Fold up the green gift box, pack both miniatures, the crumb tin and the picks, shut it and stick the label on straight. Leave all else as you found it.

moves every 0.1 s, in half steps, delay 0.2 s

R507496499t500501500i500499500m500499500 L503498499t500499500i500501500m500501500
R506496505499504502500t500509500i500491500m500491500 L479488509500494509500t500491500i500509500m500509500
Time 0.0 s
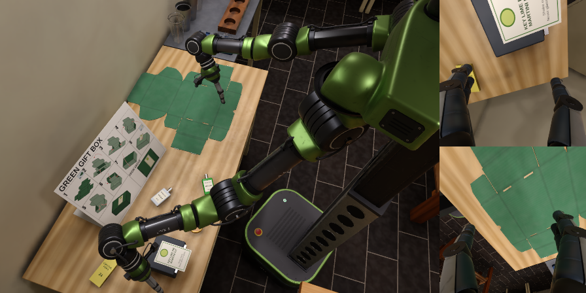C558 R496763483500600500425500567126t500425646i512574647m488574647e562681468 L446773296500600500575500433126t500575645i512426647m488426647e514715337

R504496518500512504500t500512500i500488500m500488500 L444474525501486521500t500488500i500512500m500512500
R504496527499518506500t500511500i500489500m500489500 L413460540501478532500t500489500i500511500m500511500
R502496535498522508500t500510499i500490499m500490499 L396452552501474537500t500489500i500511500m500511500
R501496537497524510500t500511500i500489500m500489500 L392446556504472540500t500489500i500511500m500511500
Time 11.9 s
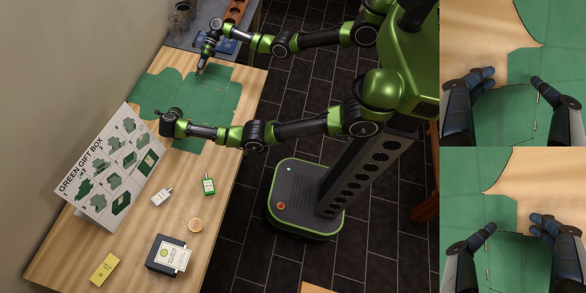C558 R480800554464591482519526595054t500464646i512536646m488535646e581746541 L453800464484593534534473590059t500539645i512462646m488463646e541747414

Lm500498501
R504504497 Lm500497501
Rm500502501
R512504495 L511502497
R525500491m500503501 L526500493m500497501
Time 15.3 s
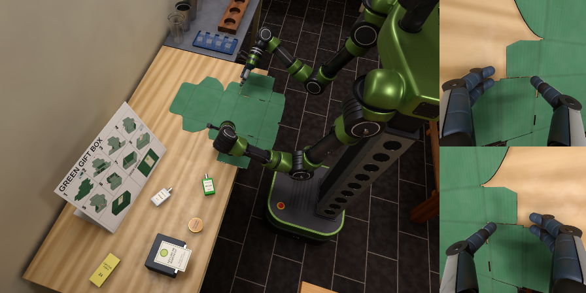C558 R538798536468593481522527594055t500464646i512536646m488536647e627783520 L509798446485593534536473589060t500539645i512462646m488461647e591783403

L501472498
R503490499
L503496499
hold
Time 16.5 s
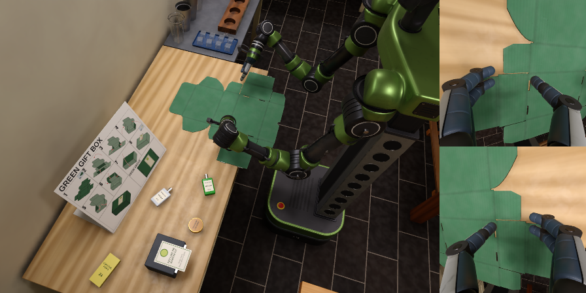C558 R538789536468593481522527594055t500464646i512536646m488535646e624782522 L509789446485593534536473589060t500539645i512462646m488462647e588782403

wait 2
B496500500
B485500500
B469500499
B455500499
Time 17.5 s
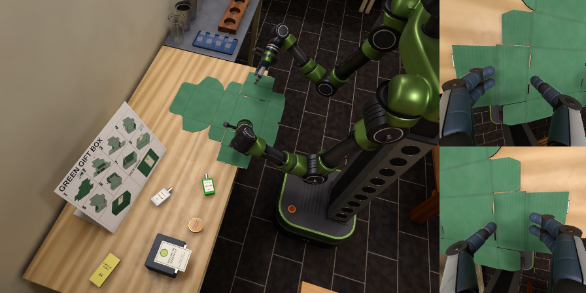C558 R558789530467593481523527594055t500464646i512536646m488535646e642782517 L529789441485593534536473589060t500539645i512462646m488462647e605782398

B473500499
B489500500
hold
hold
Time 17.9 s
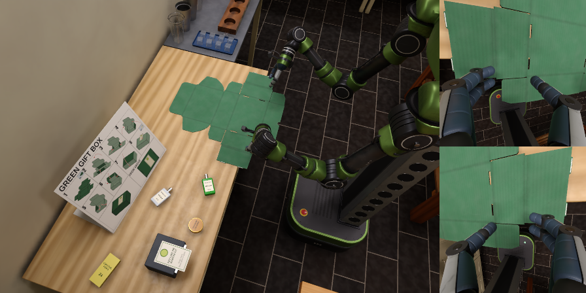C558 R574789526467593481523527593055t500464646i512536646m488535646e659782512 L545789436485593534537473589060t500539645i512462646m488462647e621782393

hold
hold
hold
hold
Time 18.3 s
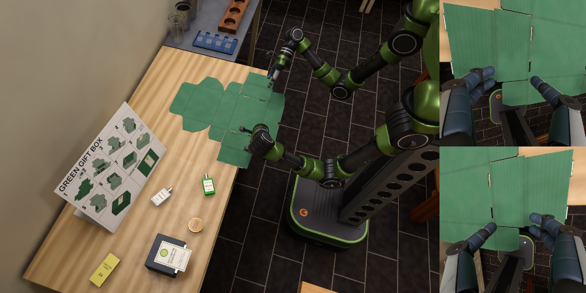C558 R572790527468593481523527593055t500464646i512536646m488535646e659782512 L543790437485593534536473589060t500539645i512462646m488462647e621782393

hold
hold
hold
hold
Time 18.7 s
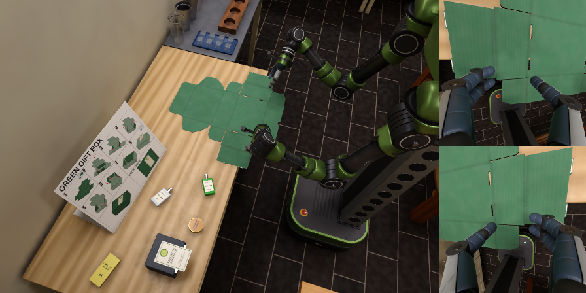C558 R572789526468593481523527593055t500464646i512536646m488535646e659782512 L543789437485593534536473589060t500539645i512462646m488462647e622782393

hold
hold
hold
R501476498t500491500i500508500m500509500 L497484501t500498500i500502500m500502500
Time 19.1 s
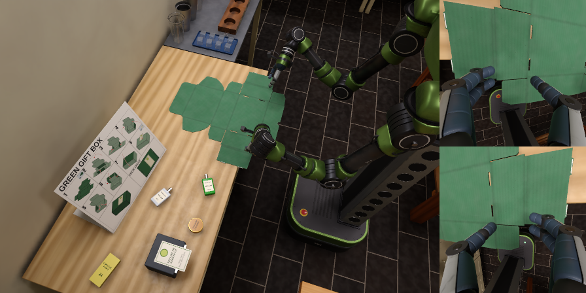C558 R572789526468593481523527593055t500464646i512536646m488535646e659782512 L543789437485593534536473589060t500539645i512462646m488462647e622782393

R497458489503500499500t500490500i500510500m500510500 L488468501503500499500t500492499i500506499m500506499
R482470457510504498500t500491500 L467466503505500498500t500497500i500502500m500503500
R464502418517506498500 L442474503511500497500t500491499i500507499m500507499
R456528386527504492500 L417484504513500496500t500503501i500499501m500499500
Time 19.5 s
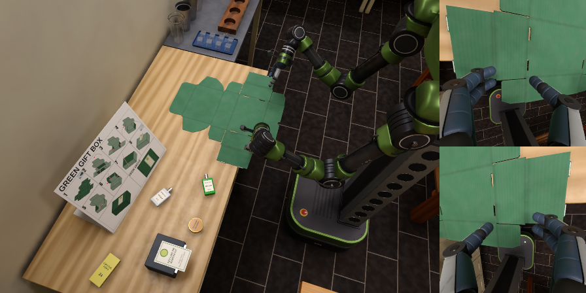C558 R572786526468593482523526594069t500456646i512543647m488542646e658781512 L542787437485593535536472589053t500535645i512465646m488465646e620782393

R456536373533500488500 L403488504515498497500
R465528378537494481500 L395488502518498496500t500505501
R471522388537490477500 L395486502518496496500i500498500
R468518393537490472500 L394482499518496496500
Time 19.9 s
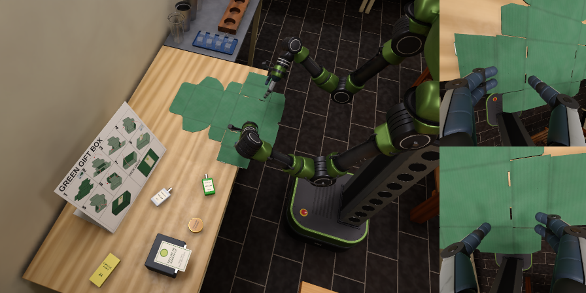C558 R565790509473596497526511596074t500454646i512545646m488545646e656782506 L529784438488590541535465587053t500536646i512466647m488466646e610777393

R466524396535492473500 L395480497520494497500
R473538423525494482500 L397476494520492497500
R485552456 L403476492519492499500
R497544485 L431478493
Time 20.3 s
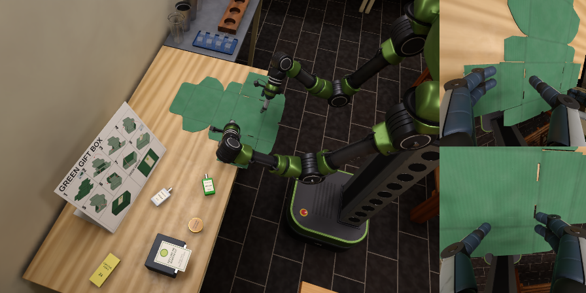C558 R560794492487598516521487597074t500454646i512545646m488545646e648779498 L512782438489586550532455583055t500537646i512465647m488465646e596769392

R504526497500500500500 L465486498506496501500
hold
hold
R502500501
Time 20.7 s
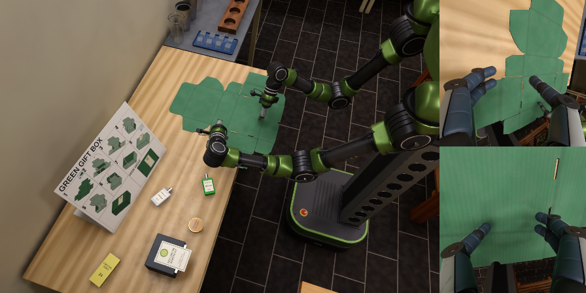C558 R559800489490598519520483597074t500454646i512545646m488545646e647779495 L501779437489582556530449581055t500537646i512465647m488465646e587761391

hold
L502498501
hold
R503498504 L503496504
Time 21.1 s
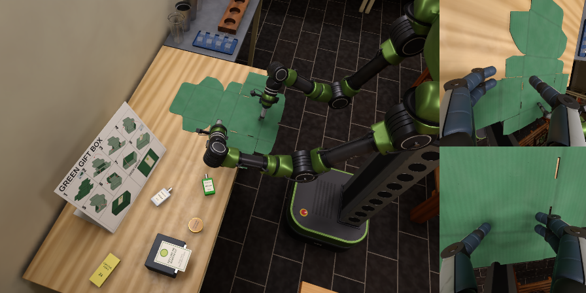C558 R559800489490598519520483597074t500454646i512545646m488545646e647779495 L501779437488582556529449581055t500537646i512465647m488465646e587761391

hold
hold
hold
R502506501
R502512501
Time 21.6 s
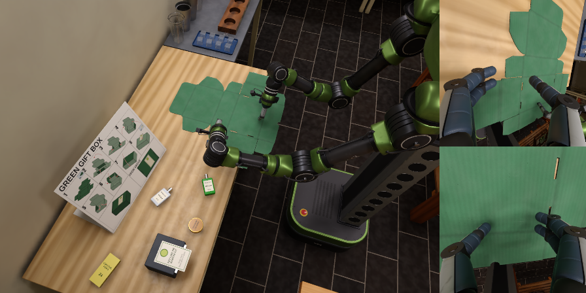C558 R559800489489598519520483597074t500454646i512545646m488545646e647779495 L501779437488582556529449581055t500537646i512465647m488465646e587761391

R504516502
R504518502
R504516502
hold
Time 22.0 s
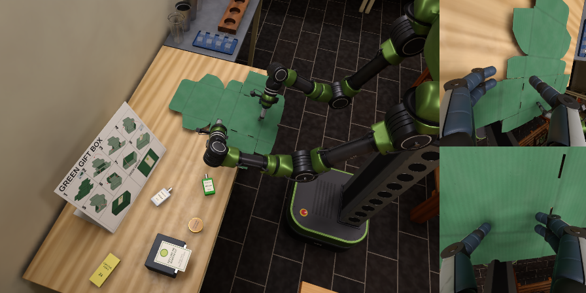C558 R559802489489598519519484597074t500454646i512545646m488545646e647779495 L501779437488582556529449581055t500537646i512465647m488465646e587761391

hold
hold
hold
Rt500499500 L498538517514502491500
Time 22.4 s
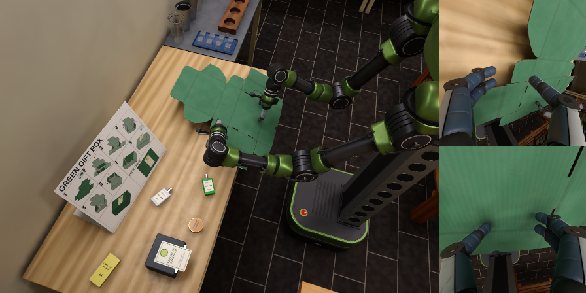C558 R559803489489598518520484597074t500454645i512545646m488545646e648779495 L501779437488582556529449581055t500537646i512465647m488465646e587761391

L493576530524506483500
R502502501 L495598545532508478500
L498590551530506482500
L507562560522504489500
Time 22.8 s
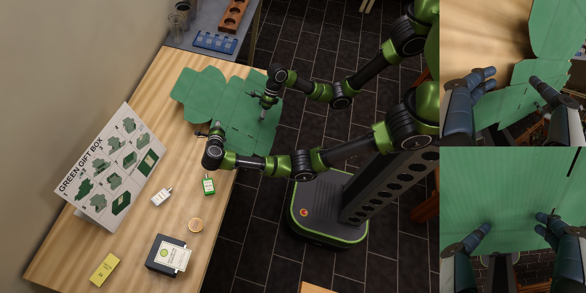C558 R559803489489598518520484597074t500453645i512545646m488545646e648779495 L500786440494578562528441576055t500537646i512465647m488465646e586760391

L517534567512502495500
L524514571
R502496501 L526504570503500499500
R494474503 L520502551
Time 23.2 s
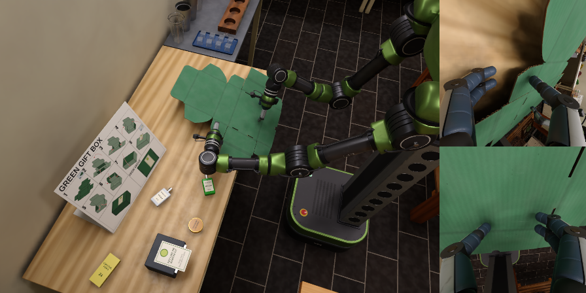C558 R559803489489598519519484597074t500454645i512545646m488545646e648779495 L501796450501570571525431568055t500537646i512464647m488465646e582756393

R481452506
R449452507498506508500
R419468505494512515500
R395484506491518522500
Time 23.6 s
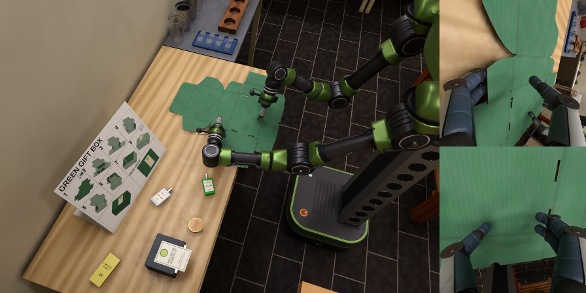C558 R557799489489598519520484597075t500453645i512545646m488545646e646778495 L503796458501570572525430567055t500537646i512464647m488465646e584758397

R389496505490518524500 Li500501500
R416516506492514519500
R451536504
R481542501497504505500 Li500502500
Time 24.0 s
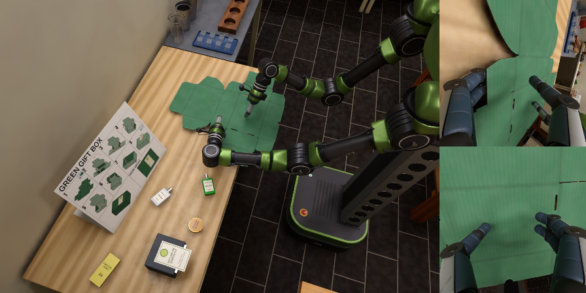C558 R541797490481597516529491595075t500453645i512545646m488545646e638774496 L503796458501570572525430567055t500537646i512464647m488465646e584758397

R496540500
R502534501t500501500
R502534501
R504534502
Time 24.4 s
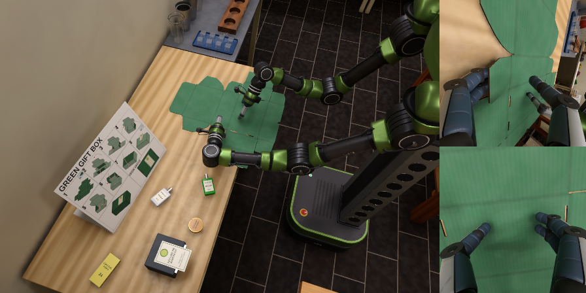C558 R536802490478596514532494595074t500454645i512545646m488545646e636773496 L504796458501570572525430567055t500537646i512464647m488465646e584758397

R503534504t500499501 Li500503499
Rt500498501 L499500502
hold
Rt500497502m500500501
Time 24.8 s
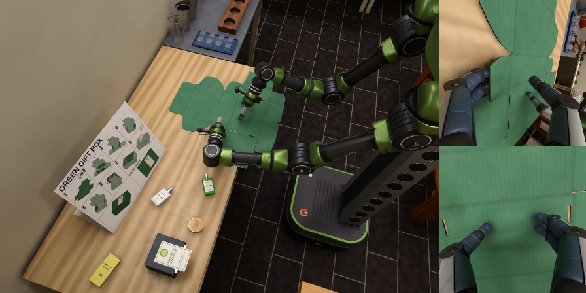C558 R536802490476596512532496595073t500455645i512545646m488545646e637774497 L504796458501570572525430567055t500537646i512464647m488465646e584758397

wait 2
Rt500496501
Rt500496501m500501501 L497500501
L496502500i500503500
Rt500495502m500501502
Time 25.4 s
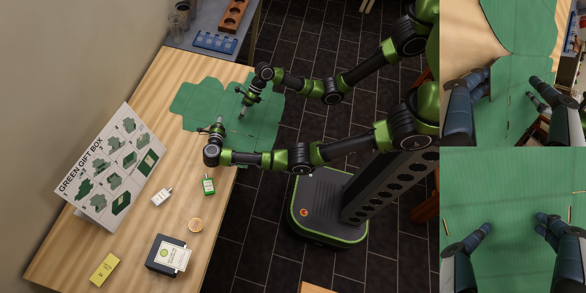C558 R536802490476596512532497595073t500455645i512545646m488545646e637774497 L504796458501570572525430567055t500537646i512464646m488465646e584758397

L497500501
hold
Rt500494501m500502501 Li500502500
hold
L500494509495504502500
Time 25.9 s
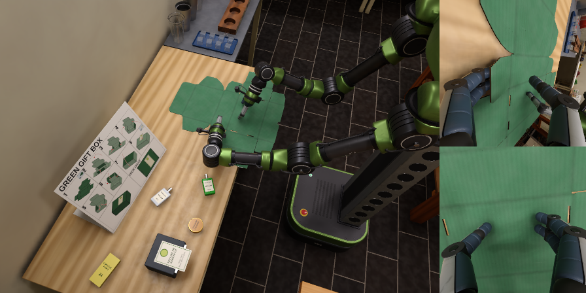C558 R536802490476596512532496595073t500455646i512545646m488544647e637774497 L504796458501570572525430567055t500537646i512465647m488465646e583757397

R504534502504502497500 L501486519487512504500i500502500
Rm500503500 L506476532477516506500
Rt500493500 L509468543469514507500i500502500
R503534504 L513466552464508508500
Rt500492500m500503501 L518468561460502511500
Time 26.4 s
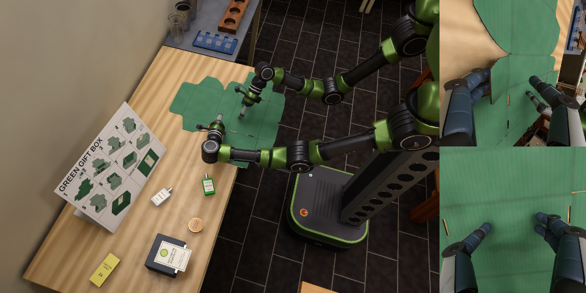C558 R536802490476596512532497595073t500455646i512545646m488545647e637774497 L504794460503574568530435570055t500537646i512464647m488465646e582756399

L519476567462498512500
Rm500504501 L521486572468496510500
L521498572477496509500
L520512569486496506500
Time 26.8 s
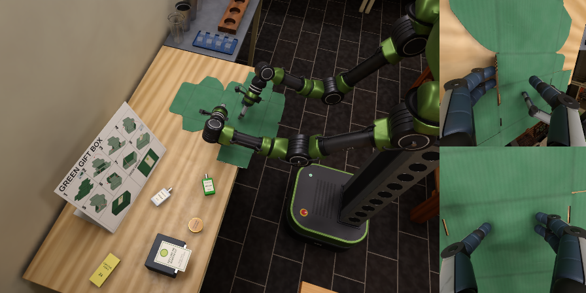C558 R536802490476596512532497595073t500454645i512545646m488544646e637774497 L507790468500586551535452581055t500537646i512464647m488465646e584756406

Rt500492500m500505501 L517526558492498503500
L513534548
Rm500506501 L510540537i500499500
Rt500492501 L510542532
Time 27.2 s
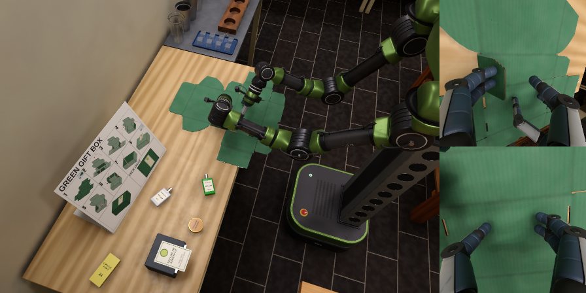C558 R536802490476596512532497595074t500454645i512545646m488544646e637774497 L510790479496591541535462586055t500537646i512466647m488463646e586757413

L508538524
Rm500507501 L505524516i500499500m500502501
Rt500491501 L501512507
hold
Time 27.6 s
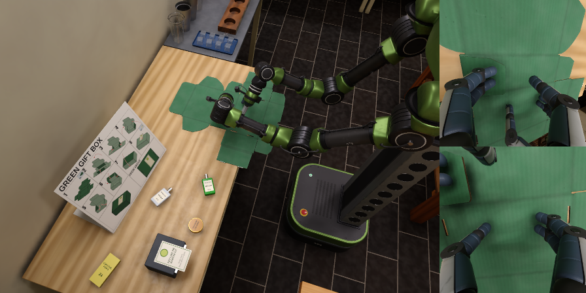C558 R536802490476596512532497595074t500454645i512545646m488544646e637774497 L512797484496591541535463586055t500537646i512465647m488464646e587757415

Rm500507501 L497498496
Rm500508501 L492482485
L489466469
Rt500490500 L484456458
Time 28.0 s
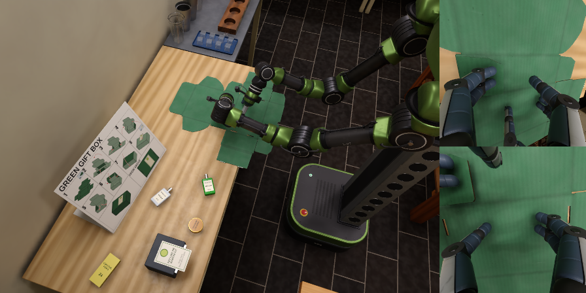C558 R536802490476596511532497595073t500454646i512545646m488544646e637774497 L512797485496591540535464586055t500537646i512465647m488464647e588757415

Rm500509501 L483458450
L481464445
L481464445m500499499
Rm500510501 L483462450497500501500
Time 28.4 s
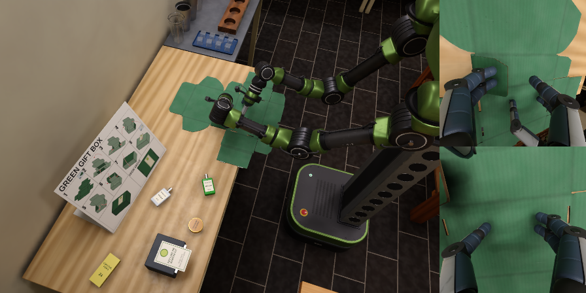C558 R536802490476596511532497595074t500454646i512545646m488544647e637774497 L510791479496591541535463586054t500537646i512465647m488466647e587757413

Rt500490499 L487454464492498503500
L492444480487498502500
Rm500511500 L496448491487498502500
Rm500511501
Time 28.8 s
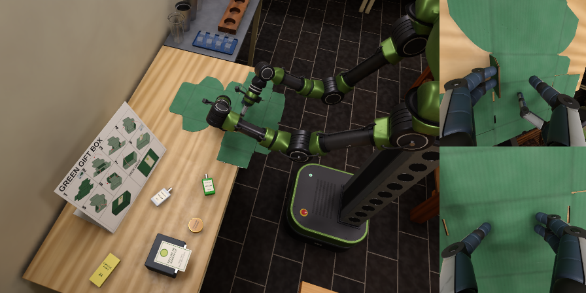C558 R536802490476596512532497595074t500454646i512545646m488544647e637774497 L507785471495592540535464587055t500537646i512465647m488465646e585756410

L498484499
hold
hold
Rm500512500
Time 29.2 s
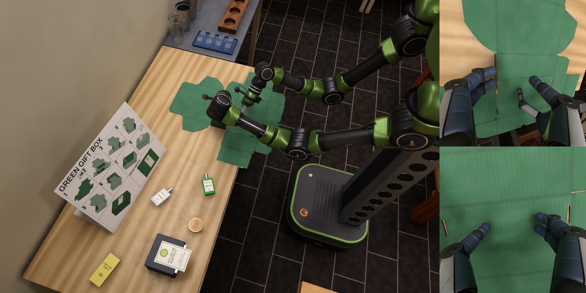C558 R536802490476596512532496595075t500453645i512545646m488544647e637774497 L507778470494594535534469589055t500537646i512465647m488465646e584755411

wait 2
Rt500491500 L499502502
Rt500491501
L499504502
R504532502504500497500t500492501
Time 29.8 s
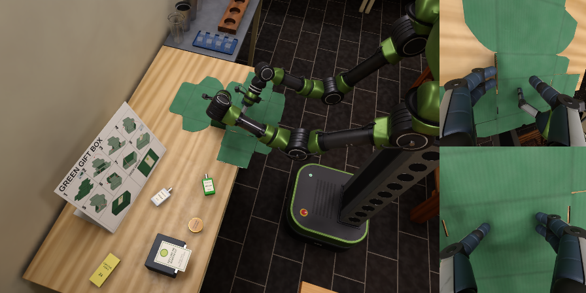C558 R536802490476596512532496595076t500453645i512545646m488547646e637774497 L507778470494594535534469589055t500537646i512465647m488465646e584755411

hold
Rm500507501
hold
Rm500506501 L504502497499498502500t500503500i500497500m500497500
R504534502504500497500t500496500i500499500m500504500 L539504482499494506500
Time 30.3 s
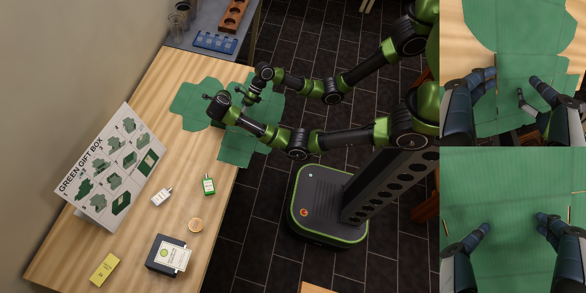C558 R536802490476596512532497595077t500452646i512545646m488548647e637774497 L507778470494594535534469589055t500537646i512465647m488465646e584755411

R504534502501500498500t500503500i500497500m500498500 L579506465500488513500t500502500
Rt500508500i500494500m500494500 L616514455501484516500
Rt500509500m500492501 L632518454504482518500
Rt500506500i500498500m500492501 L638524461507484517500
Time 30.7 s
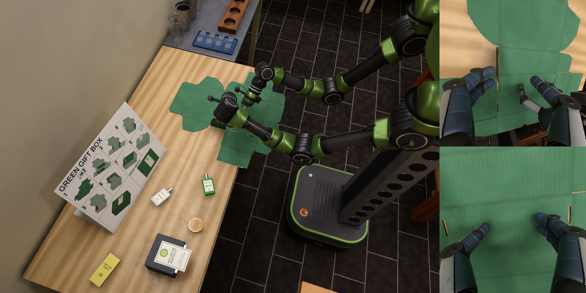C558 R536802490475596511532497595076t500453645i512544646m488549646e637774497 L514779467488593534532471590060t500539646i512463647m488462646e589761409

Rt500504500i500501500m500492501 L641528468508486515500
Rt500503501i500502500m500493501 L640530474510490515500
Rt500502501i500503500 L641530477512492515500
Rt500502501m500494501 L642532479514492516500
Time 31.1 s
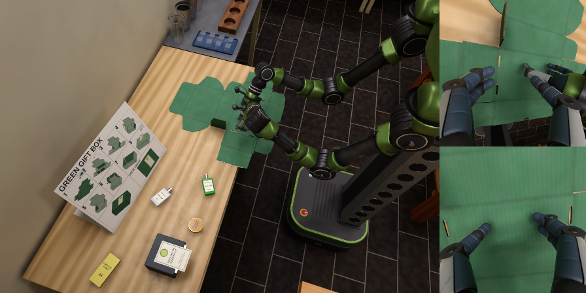C558 R536803490475596512532497595074t500454644i512541646m488550645e637774497 L536783460476590536527471592060t500539646i512462647m488462646e613778402

Rt500501501i500502500 L641532481515492519500
Ri500502500m500495501 L640536483516494522500
L638540482517494523500
L632552481516494526500
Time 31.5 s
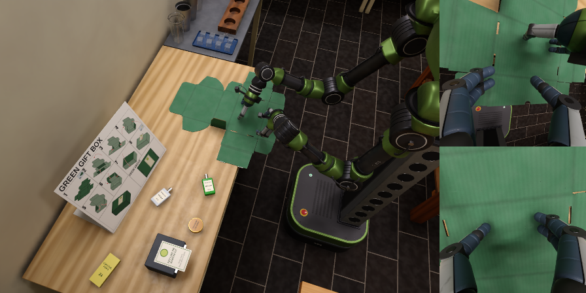C558 R536802490475596511532497595076t500453645i512543646m488549645e637774497 L558788457465584541525467591060t500539646i512462647m488462646e641786394

Rt500501501 L625566477515492528500
L605588476510490528500
L582606477506488528500
L544616498504492522500
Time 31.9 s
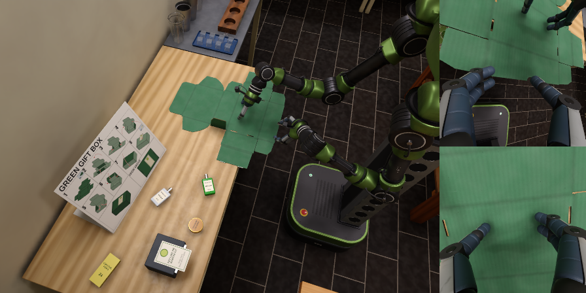C558 R536802490475596511532497595076t500453645i512544646m488549645e637774497 L579796454452574546527463589060t500539646i512462647m488462646e673784380

L507616522503494515500
L455586539504498509500
L420554546
L423522534
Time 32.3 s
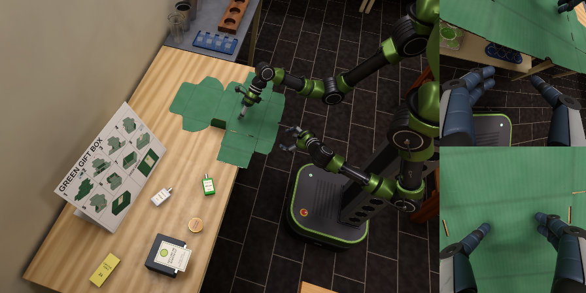C558 R536802490475596511532497595077t500453645i512544646m488549645e637774497 L586813454441566546528463589060t500539646i512462647m488462646e687777368

L451508520
L480502508
hold
hold
